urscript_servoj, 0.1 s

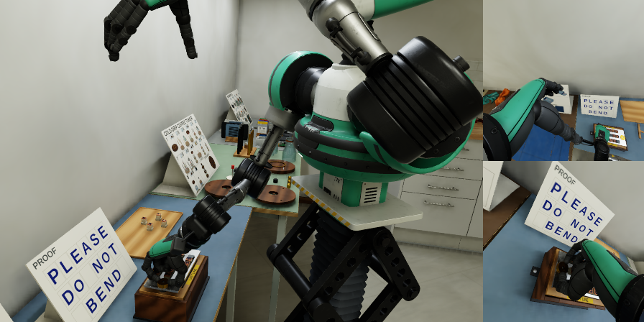R joints 24 6 -54 94 -16 -103 90, 426 -20 84, 0 1 -100, 75 -66 0, 9, tips 15 30 107, 18 63 108, 6 45 62, -10 42 56, -22 42 51. L joints 103 43 -56 105 83 -95 68, 453 83 596, 0 -35 -94, -100 0 0, 96, tips 15 12 123, 21 -106 124, 4 -106 125, -13 -107 122, -28 -104 102. Torso joints 346. Base. Camera 524 677 611, -34 -89 -31, -94 34 6
servoj([0.4143, 0.1074, -0.9490, 1.6325, -0.2860, -1.7963, 1.5623]) # right
rq_move(231) # right
set_thumb([0.015, 0.030, 0.107]) # right
set_index([0.018, 0.063, 0.108]) # right
set_middle([0.006, 0.045, 0.062]) # right
set_ring([-0.010, 0.042, 0.056]) # right
set_little([-0.022, 0.042, 0.051]) # right
servoj([1.7920, 0.7447, -0.9723, 1.8331, 1.4466, -1.6599, 1.1858]) # left
rq_move(0) # left
set_thumb([0.015, 0.012, 0.123]) # left
set_index([0.021, -0.106, 0.124]) # left
set_middle([0.004, -0.106, 0.125]) # left
set_ring([-0.013, -0.107, 0.122]) # left
set_little([-0.028, -0.104, 0.102]) # left
set_torso([0.346])
set_base([0.000, 0.000, 0.0000])

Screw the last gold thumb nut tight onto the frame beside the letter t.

servoj([0.4153, 0.0839, -0.9432, 1.6050, -0.3050, -1.8195, 1.5970]) # right
rq_move(255) # right
set_thumb([0.021, 0.052, 0.094]) # right
set_index([0.023, 0.042, 0.095]) # right
set_middle([0.007, 0.045, 0.063]) # right
set_ring([-0.010, 0.041, 0.057]) # right
set_little([-0.021, 0.041, 0.051]) # right
servoj([1.7916, 0.7445, -0.9725, 1.8318, 1.4464, -1.6595, 1.1849]) # left
set_base([0.000, 0.000, 0.0001])
